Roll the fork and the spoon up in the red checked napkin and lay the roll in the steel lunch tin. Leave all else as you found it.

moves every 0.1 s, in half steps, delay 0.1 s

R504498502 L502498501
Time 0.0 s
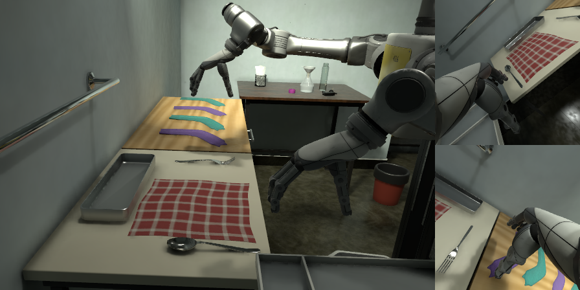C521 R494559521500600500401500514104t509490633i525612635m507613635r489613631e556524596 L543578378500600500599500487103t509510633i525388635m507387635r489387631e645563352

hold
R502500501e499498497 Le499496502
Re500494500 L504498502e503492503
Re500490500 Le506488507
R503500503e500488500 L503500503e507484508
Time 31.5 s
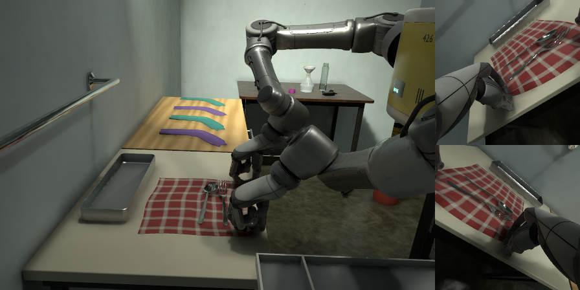C521 R521610458500600500400500502000t519546623i519558623m507549568r489547560e534515532 L519611403500600500600500497000t519455623i519441623m507452568r489454560e565526322

R526472501t502515493 L526472501t502483492
R530466503t502515493 L530466501498500499500t502483492
R517458501501500494500t502515493 L517458501498500495500t502483492
R495454502501500487500t502515493 L497454503499500488500t502483492
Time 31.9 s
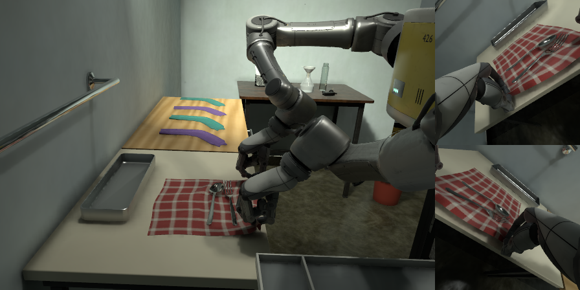C521 R525604458501600500400501502000t519546623i519558623m507549568r489547560e534512532 L524605402501600500600499497000t519455623i519441624m507452568r489454560e566524320

R466466502500500480500t502515493 L468464503498500481500t502483492e476442513
R446482504499500478500t502515493 L446480504497500477500t502483492
R437494502499500478500t502515493 L438492505500500476500t502483492
R441504504498500479500t502515493 L441500504501500478500t502483492
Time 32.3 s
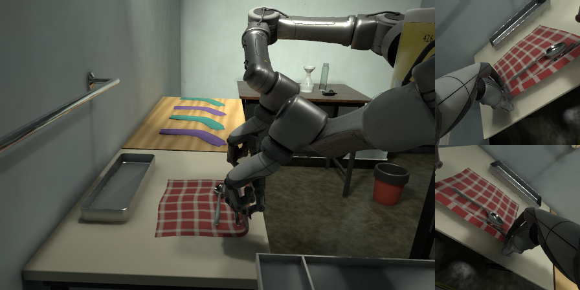C521 R518598458515599500401515502000t519546623i519558623m507549568r489547560e535506536 L516599403515599499599485497000t519455623i519441624m507452568r489454560e562514322

R450512503497500483500t502515493 L451510502499500484500t502483492
R459520503497500488500t502515492 L459518503499500488500t502483492
R463524503500500491500t502515492 L463522503500500491500t502483492
R468524503500500496500t502515493 L468524503t502483492e478508525
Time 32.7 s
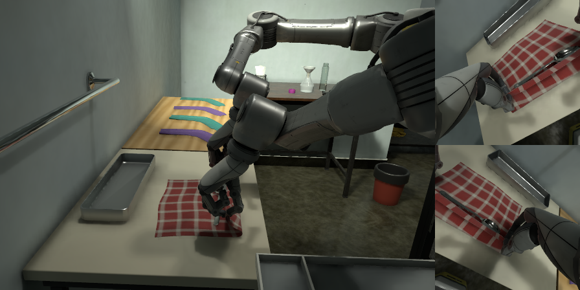C521 R508602459527596500404527502000t519546623i519558623m507549568r489547560e535509536 L506602403527596499596473497000t519455623i519441624m507452568r489454560e556511328

R475520502498500504500t502515493 L473520501498500504500t502483492
R482516501499500511500t502515493 L482516501499500511500t502483492
R488514501500502515500t502515493 L490516502500500515500t502483492
R492512503501502518500t502515493 L493512501501500518500t502483492
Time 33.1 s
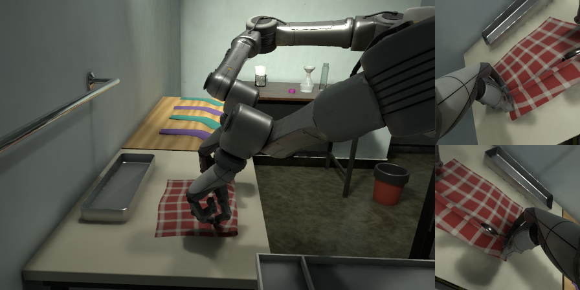C521 R502606459524597500403524502000t519546623i519559623m507549568r489547560e535512535 L500607403524597499597476497000t519455623i519441624m507452568r489454560e554513331

R497508503t502515493 L497506501t502483492
R499502502500500504500t502515493 L499500502t502483492
Rt502515493 L501500503501500503500t502483492
Rt502515492 Lt502483492
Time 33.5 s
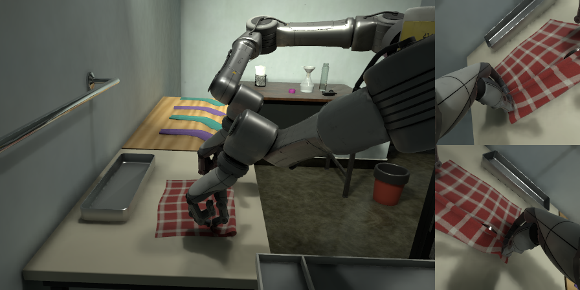C521 R500608459518598500402518503000t519547623i519559623m507549568r489547560e535513534 L499608403518598499598482497000t519455623i519441624m507452568r489454560e554517331

Rt502515492 Lt502483492
Rt502515493 L502496501t502483492
Rt502515493 Lt502483492
R504498502t502515493 Lt502483492
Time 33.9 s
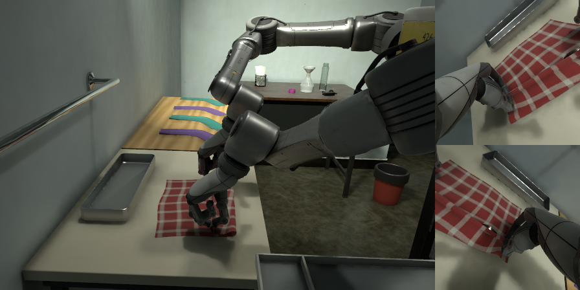C521 R500608459518598500402518503000t519547623i519559623m507549568r489547560e535513534 L499608403517599499598483497000t519455623i519441624m507452568r489454560e555517330

Rt502515493 Lt502483492
R503498503t502515493 Lt502483492
Rt502515492 Lt502483492
Rt502515492 Lt502483492
Rt502515492 Lt502483492
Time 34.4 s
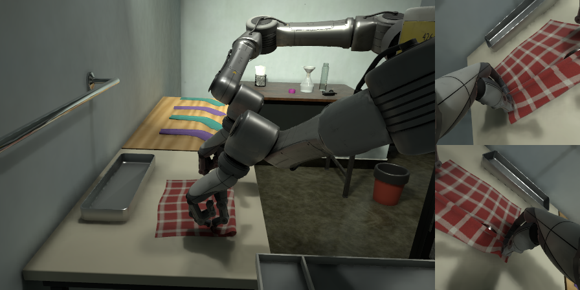C521 R501608459518598500402518503000t519547623i519558623m507549568r489547560e535513534 L499608403517599499598483497000t519455623i519441624m507452568r489454560e555517330

Rt501512494i502489494m500500501r500500501 Lt501486493i502512493r500500501
Rt499499498i500500498m500500502r500498505 L502496501t499499497i500501497m500501505r500501505
R502496501t497484500i498513500m500499507r500499506 Lt498514499i499488500m500501509r500502508
R502494501t497478501i498517501m499498511r500497508 L502494501t497519500i498484501m500501506r500500507
R502494501i498515502r500498507 L501494503t497518501i498485502r500501506
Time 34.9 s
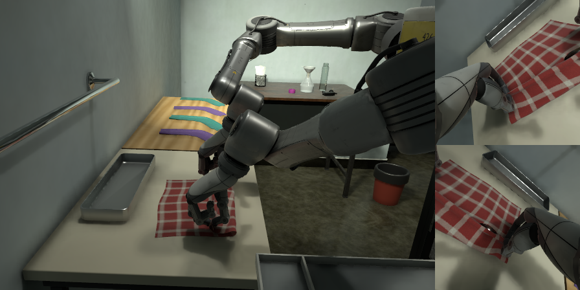C521 R501608459518598500402518503000t519544621i519561622m507548570r489545565e535512534 L499608403517599499598483497000t518458621i519438622m507453573r489455565e555517330

Rm500500506 L501494503t499509500i499493500m500500505
R501488503499500502500i500502500 L501488503499500502500t500502500
R499476502499500506500 L500478500499500506500r500501501
R493468501499500511500 L496470500500500509500
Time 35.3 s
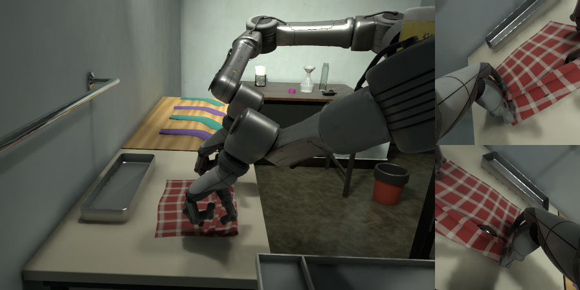C521 R501606459517599500402517503019t516526623i517576624m507547580r489543571e535512534 L499607403517599499599483497020t516475622i517424624m507453579r489456571e555517330

R485464500500500513500 L491468500499500511500i500501500
R459472499500500513500 L469474501500500513500
R426486499500500513500 L435484499500500513500e483500518
R402496497500500513500 L409494496500500513500e477506527
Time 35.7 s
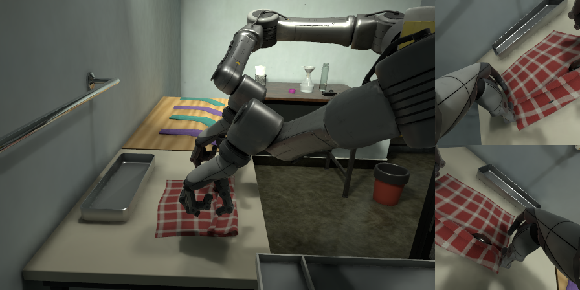C521 R496600459508600500400509503020t516525623i517576624m507547580r489543571e535508534 L495601403509600499600491497019t516474622i517424623m507453580r489457571e556515329

R393502497501500512500 L401498494500500513500e475512530
R408512495499500511500 L420514496501500512500
R435532499500500509500 L449534496500500509500
R462542500499500506500 L477542498
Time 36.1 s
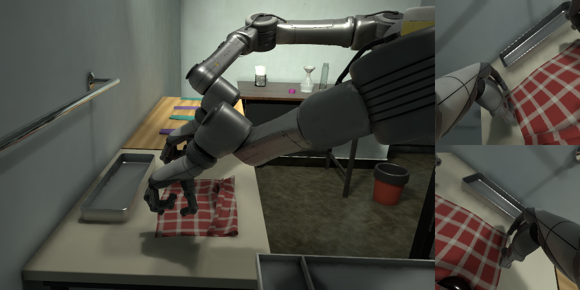C521 R474601457501600500400501503020t516525623i517576624m507547580r489543571e533511528 L475602402501600500600499497019t516474622i517425623m507453580r489457571e551517334

R487540500 L493536501
R499530502 L501526503
R504522502 L503518503
R504512502 L504510502
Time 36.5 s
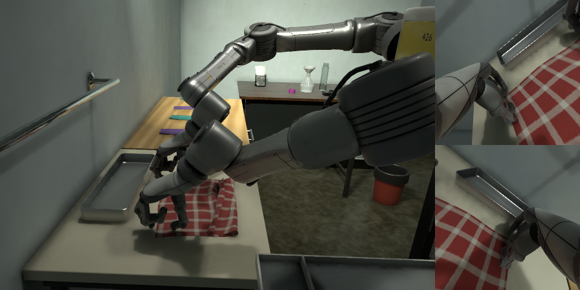C521 R469609457499600500400499503020t516525623i517576624m507547580r489543571e533517524 L472610401499600500600501497019t516474622i517425623m507453580r489457571e550524337

L502504501
hold
Li500499500
hold
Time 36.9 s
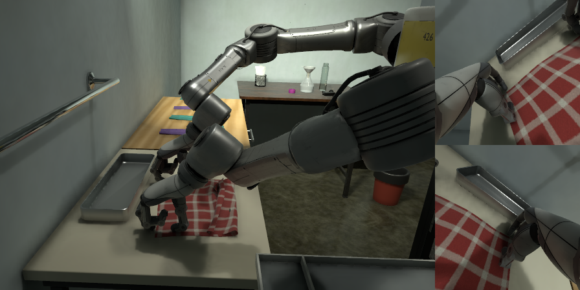C521 R469610457498600500400498503019t516526622i517576624m507547580r489543571e533518524 L472611401498600500600502497019t516474622i517425623m507453580r489457571e550525337

Rt501504500i500497500 Lt500497500i500503500
Rt501505500i500495500 Lt501496501i501504501
Rt501505500
R504500502t501505500i501495500 Lt501496500i501504500
R504500502t501504500i501495500 L504502500t501495500i500505500
Rt501504500
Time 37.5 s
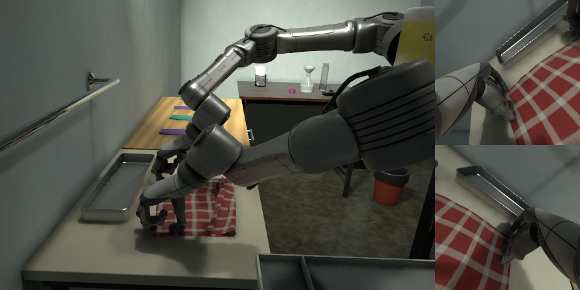C521 R469610457498600500400498503011t517531622i518571623m507547580r489543571e533518524 L471611401498600500600502497013t516470622i518429623m507453580r489457571e550525337

Rt501504500i500496500 Lt501496500i500504500
Rt501504500i500496500 Lt501496500i501504500
Rt501504500 Lt501496501i501504501
Rt500504501i500496501 Lt500496501i500504501
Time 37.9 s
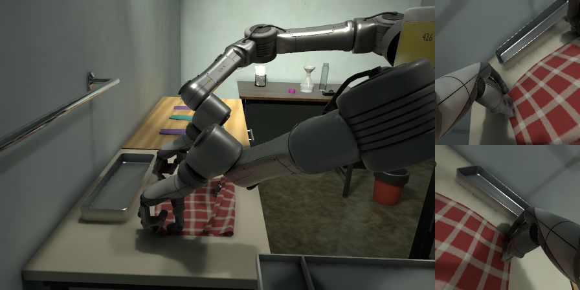C521 R469611457498600500400498503004t517536622i518566623m507547580r489543571e533518524 L472611401498600500600502497005t517465622i519434623m507453580r489457571e551525337

Rt500504501i500496501 L504502502t501496501i500504501
Rt501505500i501496500 Lt501495500i500505500
Rt501506500i501495500 Lt501495500i501505500
Rt501506500i501495500 Lt501495500i501505500
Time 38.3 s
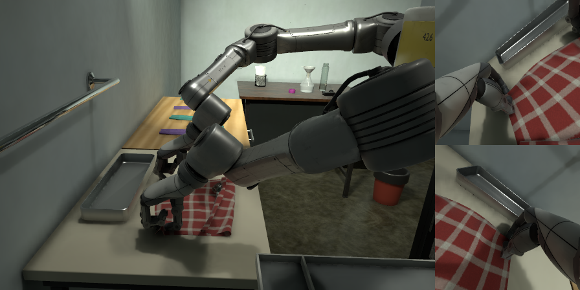C521 R469610457498600500400498503000t518541623i519561624m507547580r489543571e533518524 L472611402498600500600502497000t518459623i519439624m507453580r489457571e550525337

Rt501505500i500496500 Lt501495500i501504500
Rt500501499i500495499 Lt501494500i500505500
Rt501505498i501496498 Lt500496498i500504498
R501502503t502511495i502491495m500500497r500501497 L503504499t501490495i501510495m500500497r500499497
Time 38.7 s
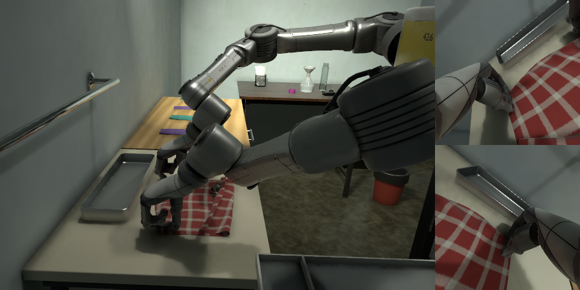C521 R469610457498600500400498503000t518543623i519559624m507547580r489543571e533518524 L472610402498600500600502497000t518457624i519441625m507453580r489457571e550525337

Rt502517493i503486492r500500497 L503502499t502484492i503515491r500500497
Rt502517493i502485492m500500496r500500497 Lt502482492i503516491m500500496r500500497
Rt502517493i503485492m500500497r500500497 L503502499t502482493m500500497r500500497
R504498502t502517493m500500497r500500497 Lt502482493m500500497r500500497
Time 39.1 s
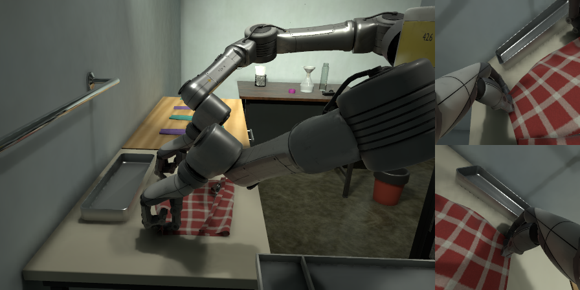C521 R469610457499600500400499503000t519545623i521559624m507547577r489543568e533518524 L472611401498600500600502497000t518456623i520442624m507453577r489457568e550525337

Rt502516493m500500497r500500497 Lt502483493m500500497r500500497
Rt502517493m500500497r500501497 Lt502483492m500500497r500499497
Rt502517493m500500497r500501497 Lt502483492m500500497r500499497
Rt502517493m500500497r500501497 Lt502483492m500500497r500499497
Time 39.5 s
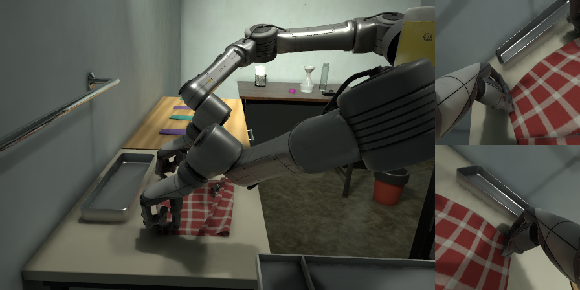C521 R469610457499600500400499503000t519544623i519558624m507547573r489544564e533518524 L472611401498600500600502497000t518456623i521442624m507453573r489456564e551525337

Rt502517492m500500497r500501497 Lt502483492m500500497r500499497
Rt502517492m500500497 Lt502483492m500500497
Rt502517492m500501498r500501499 Lt502483492m500499498r500499499
Rt502517492m500501498r500501499 Lt502483492r500499499
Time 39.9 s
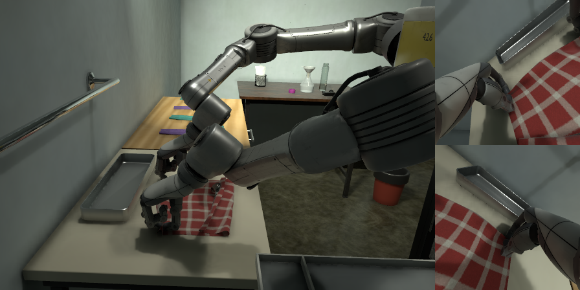C521 R469610457499600500400499503000t519545623i519559624m507548569r489546561e533518524 L472611401498600500600502497000t518456623i521442624m507453569r489454561e551525337

Rt502517492 Lt502483492m500499499
Rt502517492 Lt502483492
R502488501499498502500t502517492 L504492500499498502500t502483492
R504476500500498504500t502517492 L506478501t502483492
R511460501499500506500t502517492 L513462501500500504500t502483492
R520450500501500507500t502517492 L521450503499500506500t502483492
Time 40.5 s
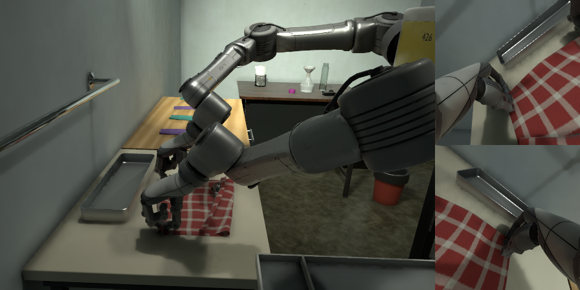C521 R469608457497600500400497502000t519545623i519559624m507548568r489546560e533517525 L472609401497600500600503498000t518456623i521442624m507452568r489454560e551524336

R533442500500500509500t502517492 L532440502500500509500t502483492
R544438500499500511500t502517492 L543436502501500512500t502483492
R557442500501500512500t502517492 L555442499499500513500t502483492e526476468
R566448500501500512500t502517492 L564448499499500511500t502483492e528480469
